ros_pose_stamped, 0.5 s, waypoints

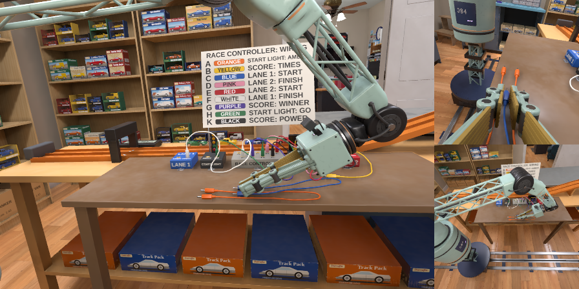R 675 308 29, -88 -5 -47, -5 100 0, 11. Base. Camera 708 -307 303, -17 95 -25, 99 16 -7
pose: {position: {x: 0.6754, y: 0.3083, z: 0.0286}, orientation: {x: 0.021, y: -0.858, z: 0.014, w: 0.514}}
gripper: {position: 0.0111}
base: {forward: 0.0000, left: 0.0000, turn_left: 0.000}

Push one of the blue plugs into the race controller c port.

pose: {position: {x: 0.6668, y: 0.3420, z: 0.1235}, orientation: {x: 0.015, y: -0.964, z: 0.019, w: 0.264}}
gripper: {position: 0.0056}
base: {forward: 0.0002, left: 0.0001, turn_left: 0.000}
